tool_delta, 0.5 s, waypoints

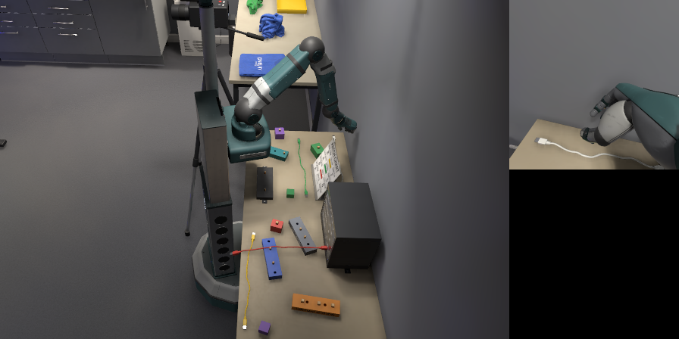R 481 1246 1464, 2 88 47, 97 10 -23, 16, tips 15 25 124, 15 69 126, 7 43 74. Base. Camera 1423, 1 73 69, 100 -2 0

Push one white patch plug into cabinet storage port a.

R527482665504501477499t499500500i500500500m500500500 B500500500
